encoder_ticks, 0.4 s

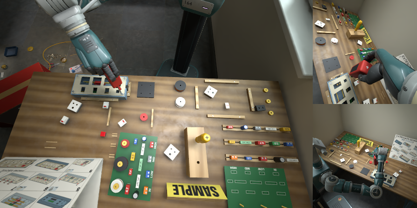R joints 71 48 -41 97 91 -88 -16, 552 -155 245, 2 2 -100, 51 86 2, 38, tips 14 18 125, 23 71 126, 7 71 125, -10 43 56, -22 42 51. Torso joints 641. Base. Camera 734 94 667, -30 -12 -95, -40 92 1
2857,2589,1578,3147,3080,1043,1866,38,14,18,125,23,71,126,7,71,125,-10,43,56,-22,42,51,641,0,0,2048

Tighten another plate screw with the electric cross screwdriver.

2862,2572,1582,3110,3118,1017,1782,23,16,29,123,23,66,125,7,66,123,-10,43,55,-22,42,51,641,0,0,2048
